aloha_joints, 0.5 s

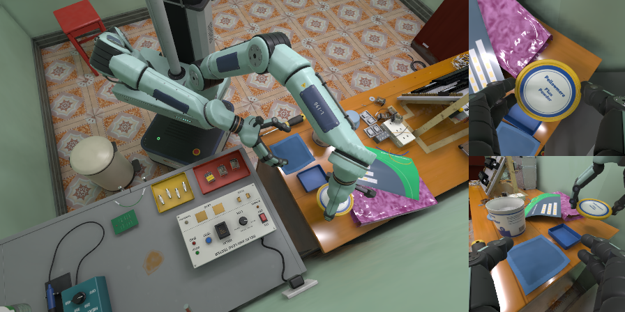R joints -50 68 31 76 39 6 6, 266 616 105, -13 91 -40, 99 14 0, 116, tips 0 -70 177, 15 68 178, -15 68 178. L joints 57 22 8 62 -50 83 100, 394 834 106, 1 25 -97, 99 -16 -3, 107, tips 0 67 177, 15 -61 178, -15 -64 178. Torso joints 270. Camera 707 594 896, -39 -15 -91, -36 93 0
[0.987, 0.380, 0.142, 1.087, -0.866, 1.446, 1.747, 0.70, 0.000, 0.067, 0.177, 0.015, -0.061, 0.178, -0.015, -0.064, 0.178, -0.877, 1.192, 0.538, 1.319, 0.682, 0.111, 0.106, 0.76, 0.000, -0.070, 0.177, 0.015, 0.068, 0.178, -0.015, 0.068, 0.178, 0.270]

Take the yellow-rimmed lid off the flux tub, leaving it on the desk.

[0.979, 0.458, 0.132, 1.145, -0.836, 1.275, 1.853, 0.60, 0.000, 0.033, 0.175, 0.015, -0.037, 0.177, -0.015, -0.035, 0.177, -0.879, 1.188, 0.533, 1.320, 0.682, 0.115, 0.108, 0.77, 0.000, -0.071, 0.177, 0.015, 0.069, 0.178, -0.015, 0.069, 0.178, 0.270]
